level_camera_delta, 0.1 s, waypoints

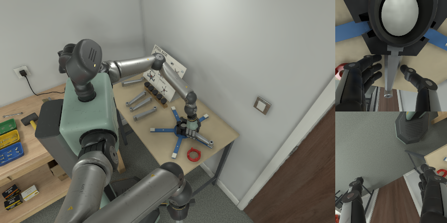R 29 838 229, 0 100 0, -13 0 99, 126, tips 0 -75 145, 23 74 147, 0 74 147, -23 74 147. L 178 1119 808, 20 98 -7, 59 -7 81, 42, tips 0 30 145, 23 -30 146, 0 -29 146, -23 -28 146. Base. Camera 1165, 0 74 67, 100 1 0

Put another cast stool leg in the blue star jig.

R500500500499500500500 L500500500500500499504t500502500i500499500m500499500r500499500
